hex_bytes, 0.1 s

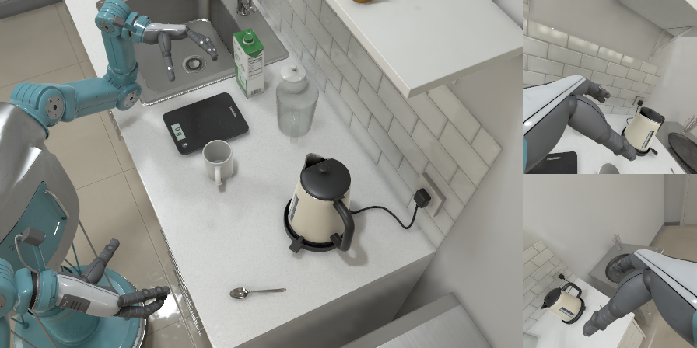R -201 839 358, 49 50 71, 73 20 -65, 96, tips 15 -12 123, 21 106 124, 4 106 125. L -160 942 922, 50 44 -74, -85 13 -50, 96, tips 15 10 124, 21 -104 125, 4 -104 125. Camera 2197, 0 84 55, 100 0 0

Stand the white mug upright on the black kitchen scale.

8008008008008008000008008008008008008008008008007027F98977D37C27EA000800800800800800800800800800
